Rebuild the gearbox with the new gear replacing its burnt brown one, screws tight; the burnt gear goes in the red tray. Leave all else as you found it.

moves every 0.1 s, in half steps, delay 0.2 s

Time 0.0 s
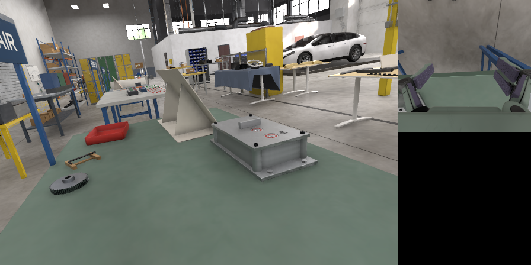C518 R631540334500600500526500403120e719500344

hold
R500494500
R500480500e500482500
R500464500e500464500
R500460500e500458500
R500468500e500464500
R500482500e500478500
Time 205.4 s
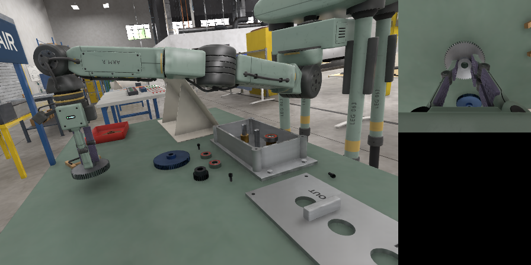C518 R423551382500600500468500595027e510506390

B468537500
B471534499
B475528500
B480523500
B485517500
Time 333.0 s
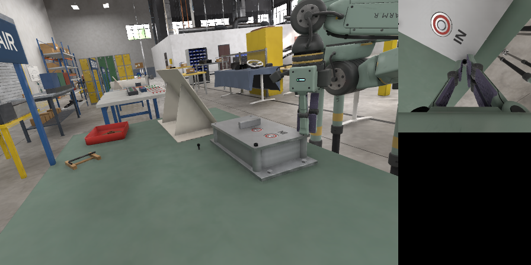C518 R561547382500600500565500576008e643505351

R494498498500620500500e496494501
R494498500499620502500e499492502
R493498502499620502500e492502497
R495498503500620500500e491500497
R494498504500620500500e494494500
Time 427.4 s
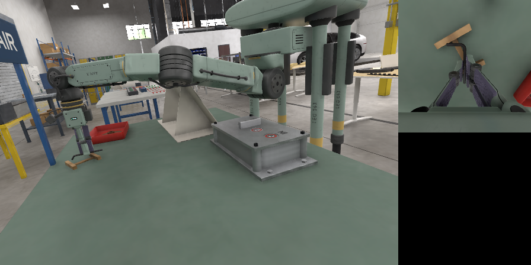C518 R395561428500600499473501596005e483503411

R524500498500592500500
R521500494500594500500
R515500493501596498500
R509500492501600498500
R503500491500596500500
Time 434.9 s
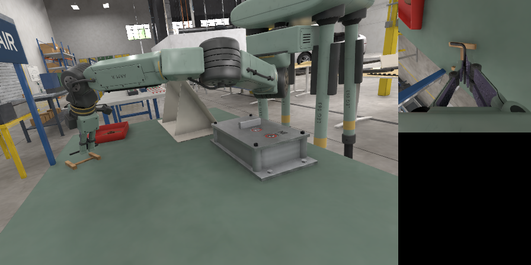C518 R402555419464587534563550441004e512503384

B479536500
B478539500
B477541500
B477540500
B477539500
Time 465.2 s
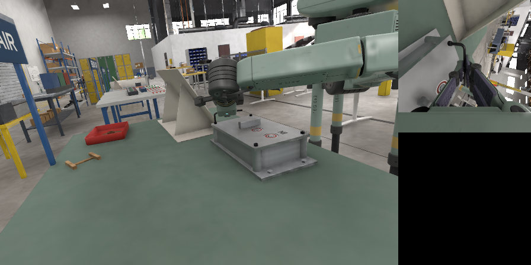C518 R518542427510550586504413550004e599508349

R498500499499492504500
R501500504499484502500
R501498504499484502500
R501498504499488502500
R499494502
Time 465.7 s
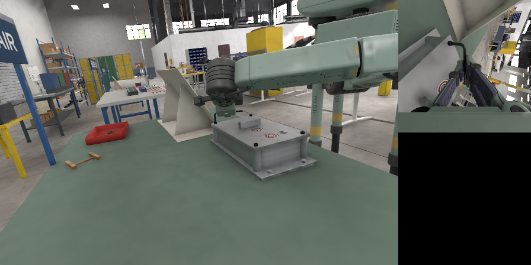C518 R518542427510551586506414550004e598509349

R498492499502498501500
R500492500
R502492501
hold
R500498500
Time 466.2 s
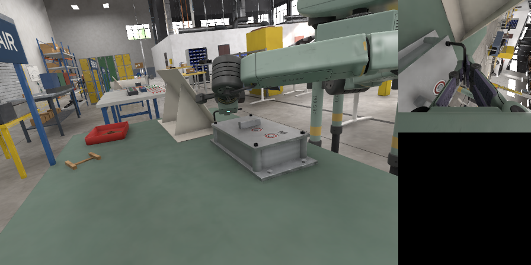C518 R518541427506550586504413550004e601508349

hold
hold
R511486504e512482502
R527472509e525474502
R552478520498498499500
R575490528499496497500
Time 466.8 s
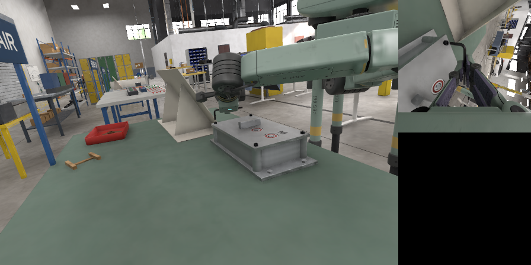C518 R518540427506550586504413550004e602506349

R590496533499494497500
R592498533
R585500531500498500500
R569504526501498498500
R545510515e543496504
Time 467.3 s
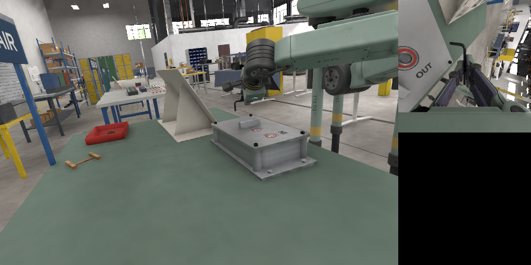C518 R539536435503552586502414552004e621501349

R523516508
R509514503500500500500
R502508501
hold
R500500500
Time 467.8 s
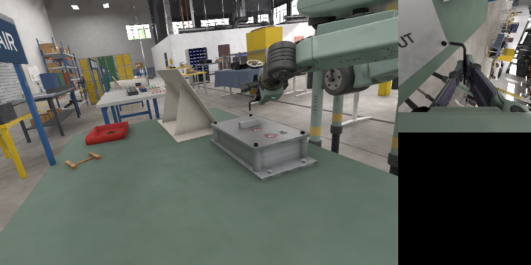C518 R550539439503551586500414551004e631501350

hold
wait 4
R503508499
R503514499500502500500
R501512498500504500500
R499508497500506500500
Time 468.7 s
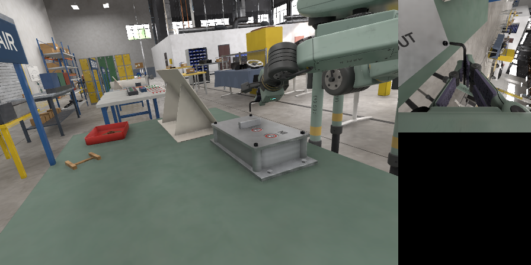C518 R550539439502552586500414552004e631501350

R499506496500508500500
R499506496500512500500
R499504496500512500500
R499504497500510500500
R501504498500506500500
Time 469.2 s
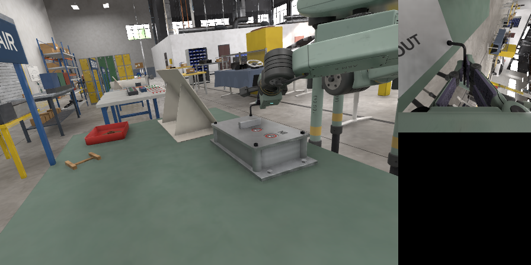C518 R550542438507551586503414551004e627504349

hold
R500500500
R500500500
hold
hold
hold
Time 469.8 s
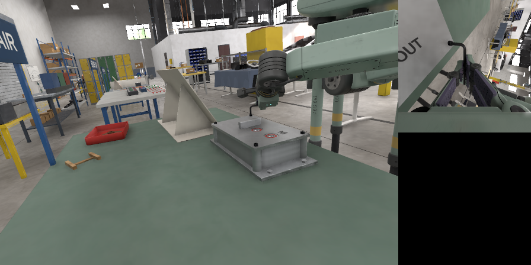C518 R550543438512551585507414551004e625505348

hold
R499500496498512499500
R497500490498522499500
R496500488500530500500
R494500487500534500500
R492500487500536500500
R492500487500536500500
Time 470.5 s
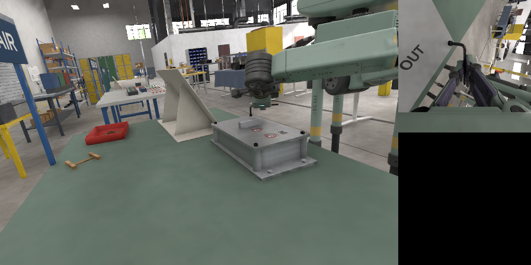C518 R549542436527551581515414549004e616506347

R491500489499534502500
R489500488499536502500e432500515
R489500488499536502500
R487500487499536502500
R487500489500536500500
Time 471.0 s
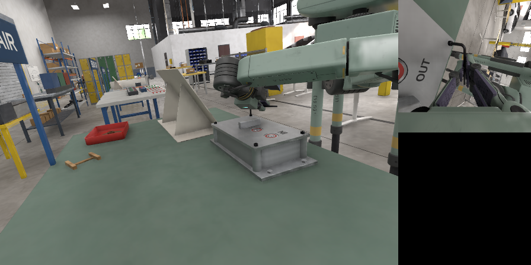C518 R548542433551551569529414542004e597509350

R484500490500536500500
R484500490499538502500
R484500492499538502500
R482500492499538502500e438502534
R481500494501534503500e447498533
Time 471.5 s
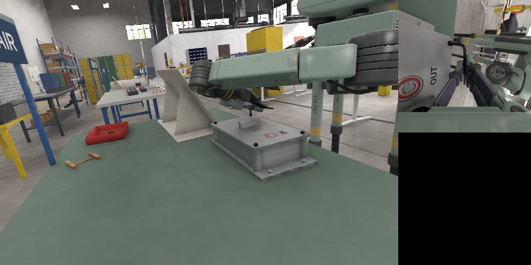C518 R544542431573551546542414529004e579511356

R487500495501522503500e467496523
R492500497501506503500e491494508
R501500498499490502500
R506500500499482502500
R508500501502482501500
